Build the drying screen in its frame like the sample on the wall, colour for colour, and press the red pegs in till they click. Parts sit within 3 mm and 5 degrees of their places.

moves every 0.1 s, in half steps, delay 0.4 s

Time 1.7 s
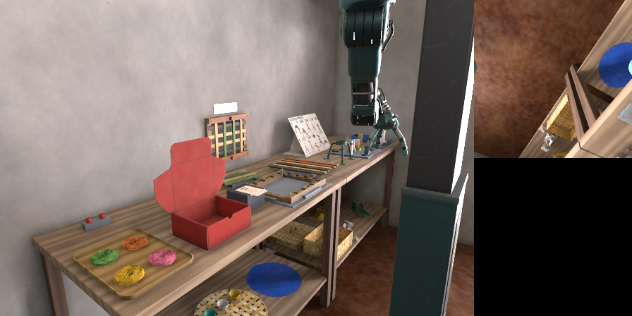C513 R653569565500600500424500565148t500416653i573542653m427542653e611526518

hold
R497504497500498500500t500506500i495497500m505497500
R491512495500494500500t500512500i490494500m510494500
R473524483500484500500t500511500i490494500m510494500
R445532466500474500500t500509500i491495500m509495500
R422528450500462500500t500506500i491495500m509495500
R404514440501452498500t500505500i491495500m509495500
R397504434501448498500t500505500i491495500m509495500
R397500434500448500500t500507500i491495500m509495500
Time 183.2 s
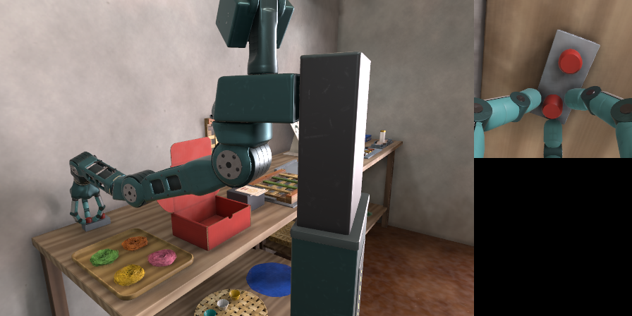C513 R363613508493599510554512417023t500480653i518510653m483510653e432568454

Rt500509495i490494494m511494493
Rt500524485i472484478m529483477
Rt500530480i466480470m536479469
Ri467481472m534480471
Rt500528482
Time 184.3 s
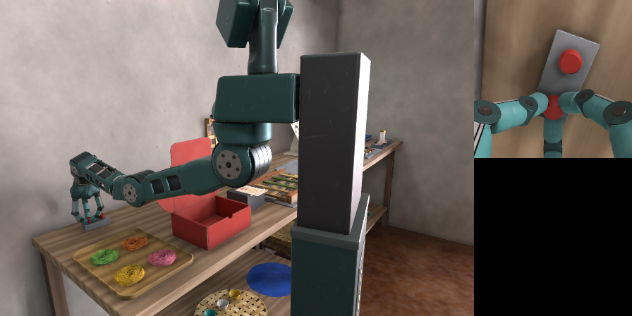C513 R363613508493599510554512417012t500486652i513507652m487507652e432568454

R505412497
R515406491
R535404479
R554406469t500529480i466480470m535479469
R560408464t500532477i462479465m539478464
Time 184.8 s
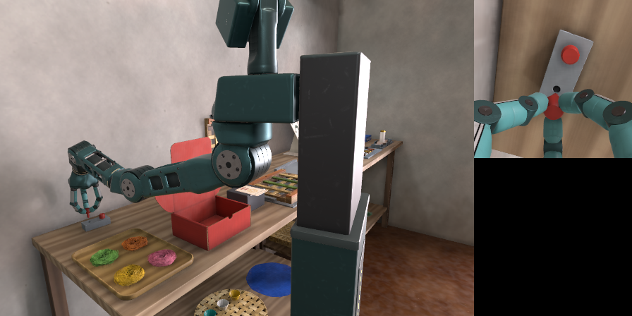C513 R363599508493599510554512417012t500486652i513507652m487507652e431563455

R555406467t500535474i459477459m542476458
R535406479t500536472i458476456m543475455
R516406490
R505406497
R503406500
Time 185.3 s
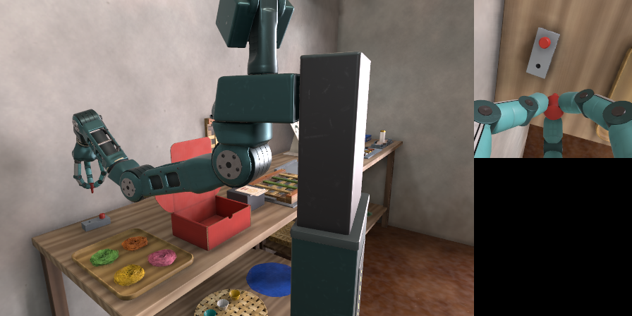C513 R375573500492599511554513417012t500486652i513507652m487507652e431563455

R502404501
R500406500
R500410500
R500420500
R500444500
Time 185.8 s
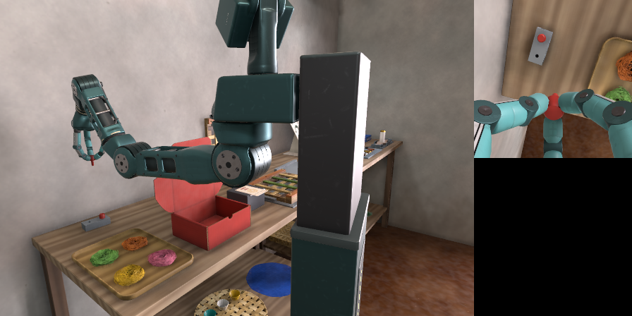C513 R378548499493599510554512417012t500486651i513507651m487507652e428543457

R500470500
hold
hold
hold
hold
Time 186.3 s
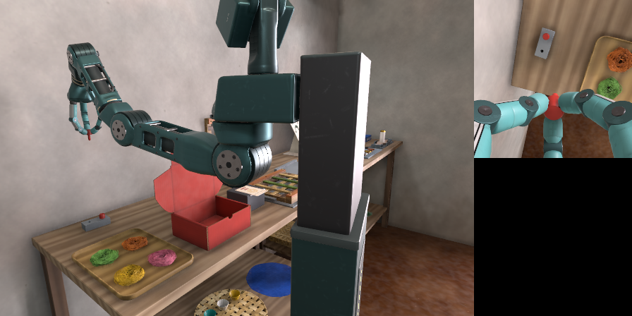C513 R378531499493599510554512417012t500486651i513507651m487507652e429526456

R500498500 B500500499
B500500496
B500500490
B500500483
B500500476
R502500501 B500500469
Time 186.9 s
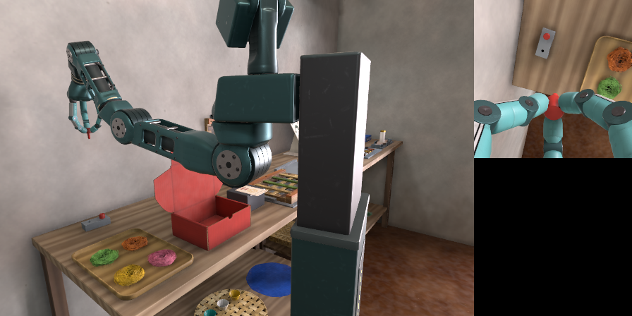C513 R378530499493599510554512417012t500486651i513507651m487507652e429524456

R502500501 B500500462
B500500456
R503500503 B500500451
B500500445
R502500501 B500500439
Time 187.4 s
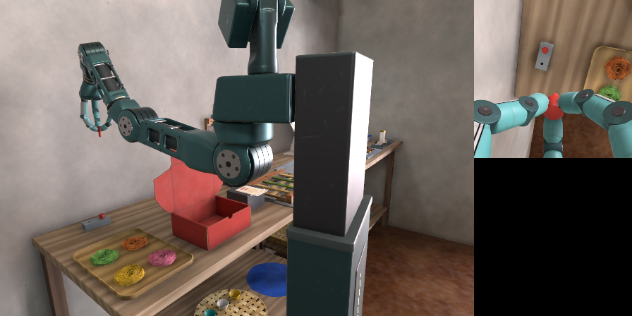C513 R385530509494599511548512413012t500486651i513507651m487507652e433524462

B500500434
B500500431
B500500427
B500500423
R502500501 B500500420
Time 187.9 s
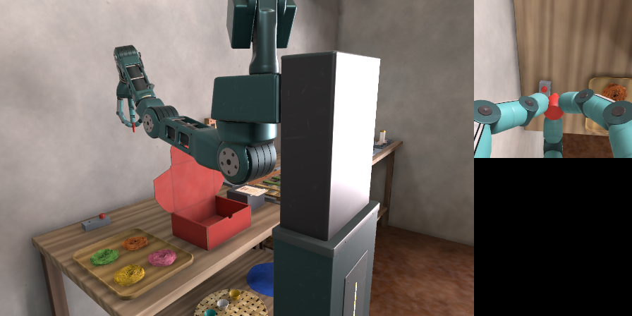C513 R411530536496599512529512405012t500486651i513507651m487507652e450524482

B500500419
Rt500536473i458477455 B500500417
B500500415
B500500414
B500500414
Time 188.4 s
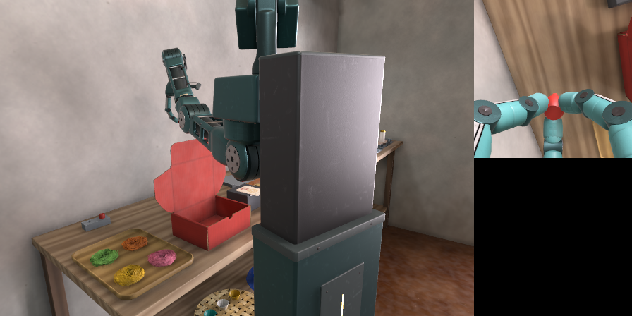C513 R447530559499599512504512401012t500486651i513507651m487507652e469524495

Rt500532478i461479463m539478463 B500500415
Rt500527483i466482471m534481471 B500500416
Rt500526483i467482472m534481472 B500500418
Ri466482472 B500500420
Ri466482472 B500500423
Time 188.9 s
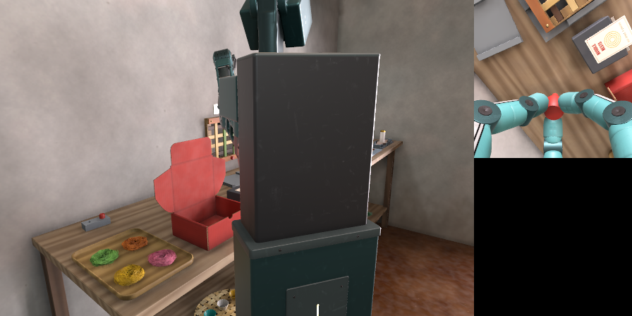C513 R499530574503599512473512405012t500486651i513507651m487507652e500524507

Ri466482472 B500500427
Ri466482472 B500500431
Ri466482472 B500500435
Ri466482472 B500500440
Ri466482472 B500500446
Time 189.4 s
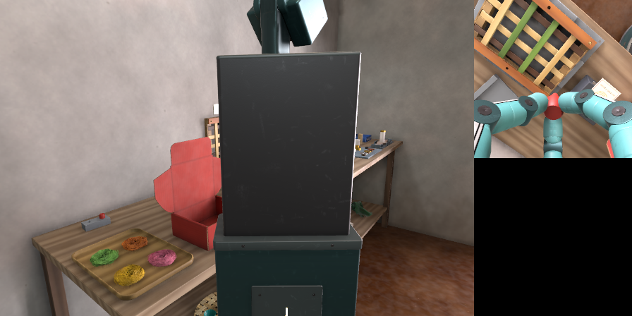C513 R556530571507599510443512419012t500486652i513507651m487507652e538524507

R497500500i466482472 B500500452
Ri466482472 B500500457
Ri466482472 B500500463
Ri466482472 B500500470
Ri466482472 B500500477
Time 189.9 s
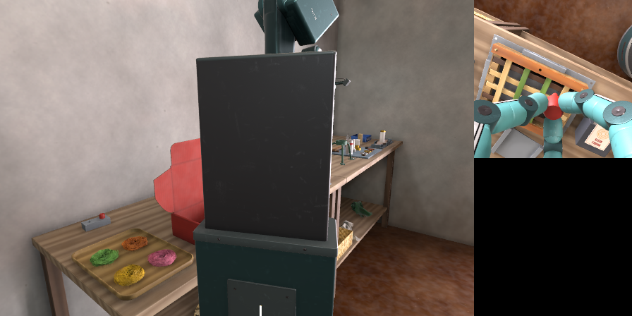C513 R593530558509599508426512434012t500486652i513507651m487507652e559524501

R497498500i466483472 B500500484
R496498502i466483472 B500500491
Ri466483472
Ri466483472
Ri466483472
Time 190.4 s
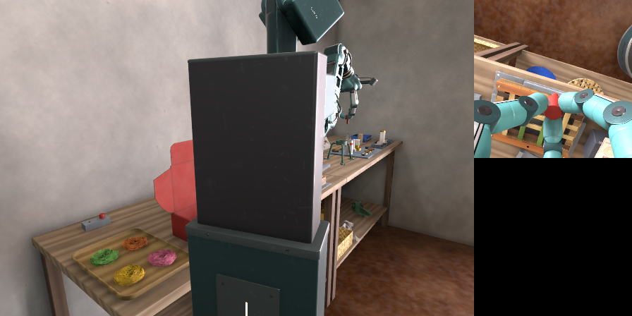C513 R610530549510599507419512443012t500486652i513507651m487507652e569524496

R500500500i466483472
Ri466483472
Ri466483472
Ri466483472
Rt500527484i466483472
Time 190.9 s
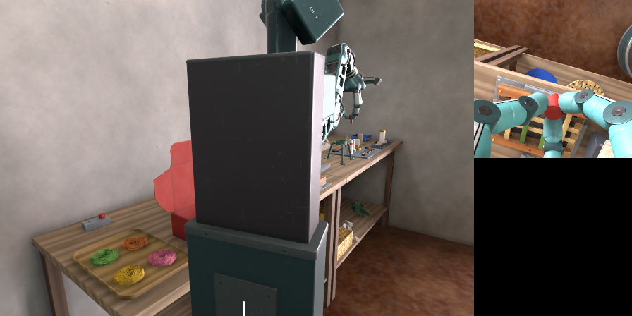C513 R611530548510599507418512444012t500486652i513507651m487507652e570524496

Ri466483472
Ri466483472
R499504502i466483472
R494512508500498500500i466483472
R481530520500494500500i466483472
R459560544500490500500i466483472
R440584567500484500500i466483472
R425596586500480500500i466483472
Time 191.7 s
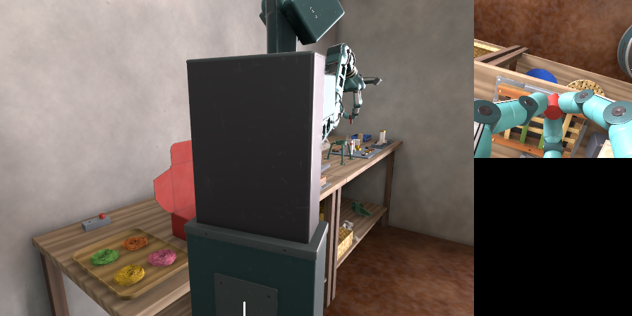C513 R611531549510599507418512444012t500486652i513507651m487507652e569525496

R416600594500478500500i466483472
R414602593500476500500t499529481i464482469m535479469
R422610586500478500500t499532478i461480464m539478464
R438628570501484498500t499535474i459478458m541476458
R457644550503488500500t499536473i458477455m543475455
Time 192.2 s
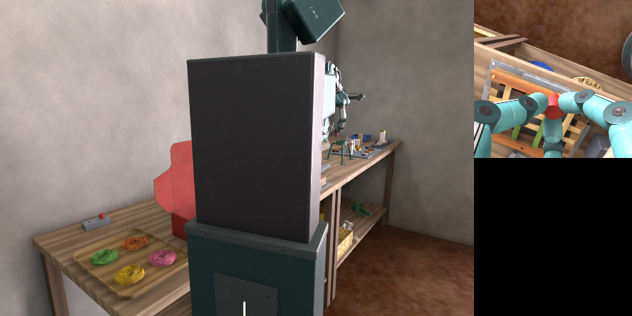C513 R599547562509599508425512435012t500486652i513507651m487507652e562537501

R480654525i458477455
R495638509502498501500i458477455
R500588500t499535474i458478457m542476457
R500540500t499532478i461479463m539477463
R500512500t499527483i466482471m534480471
